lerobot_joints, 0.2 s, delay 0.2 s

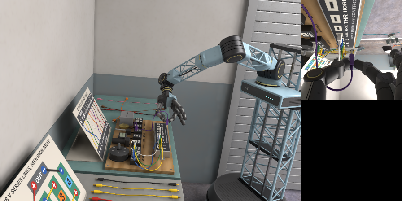R joints -22 71 -56 100 -72 -97 -51, 787 24 985, 29 75 -59, -92 39 5, 5, tips 0 -16 174, 30 95 176, 0 13 177, -30 95 176. Torso joints 625. Base. Camera 1527 1372 1612, -40 -86 -32, -92 39 8
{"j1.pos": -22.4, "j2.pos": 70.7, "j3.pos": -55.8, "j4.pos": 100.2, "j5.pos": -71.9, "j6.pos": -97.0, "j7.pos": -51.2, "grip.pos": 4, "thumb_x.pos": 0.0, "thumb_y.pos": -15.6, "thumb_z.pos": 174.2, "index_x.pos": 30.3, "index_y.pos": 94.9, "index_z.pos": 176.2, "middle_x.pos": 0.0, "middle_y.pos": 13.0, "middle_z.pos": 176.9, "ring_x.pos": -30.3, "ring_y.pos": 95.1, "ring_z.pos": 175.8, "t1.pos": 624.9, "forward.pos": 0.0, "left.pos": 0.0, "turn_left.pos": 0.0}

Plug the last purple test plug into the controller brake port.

{"j1.pos": -19.1, "j2.pos": 75.3, "j3.pos": -53.2, "j4.pos": 93.8, "j5.pos": -68.0, "j6.pos": -94.9, "j7.pos": -50.9, "grip.pos": 0, "thumb_x.pos": 0.0, "thumb_y.pos": 4.2, "thumb_z.pos": 164.4, "index_x.pos": 30.3, "index_y.pos": 95.2, "index_z.pos": 175.9, "middle_x.pos": 0.0, "middle_y.pos": -19.0, "middle_z.pos": 159.8, "ring_x.pos": -30.3, "ring_y.pos": 94.9, "ring_z.pos": 175.9, "t1.pos": 625.7, "forward.pos": 0.1, "left.pos": 0.0, "turn_left.pos": 0.0}
